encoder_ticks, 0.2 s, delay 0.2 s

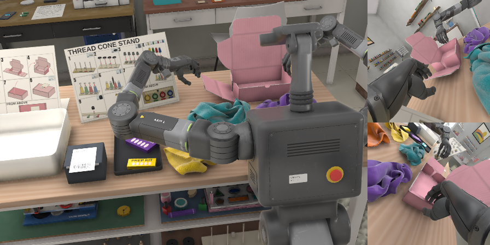R joints 114 38 -82 62 130 -82 -64, 628 -173 86, 1 15 -99, 0 99 15, 23, tips 15 28 125, 21 66 125, 4 65 125, -13 66 122, -27 68 109. L joints 107 62 -78 82 140 -57 -57, 615 248 107, 20 -45 -87, -37 79 -49, 31, tips 15 -24 124, 21 -69 126, 4 -70 125, -12 -70 122, -28 -73 109. Torso joints 104. Base. Camera -812 390 856, 83 -5 -56, -10 -99 -5
3342,2482,1112,2759,3523,1119,1321,23,15,28,125,21,66,125,4,65,125,-13,66,122,-27,68,109,3262,2759,1160,2985,3643,1404,1401,31,15,-24,124,21,-69,126,4,-70,125,-12,-70,122,-28,-73,109,104,0,0,2048

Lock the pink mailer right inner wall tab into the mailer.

3375,2446,1105,2748,3498,1100,1374,26,15,28,125,21,66,125,3,73,129,-13,66,122,-27,67,109,3263,2762,1161,2988,3643,1405,1402,31,15,-23,124,21,-70,125,4,-70,126,-12,-70,122,-28,-72,109,104,0,0,2048
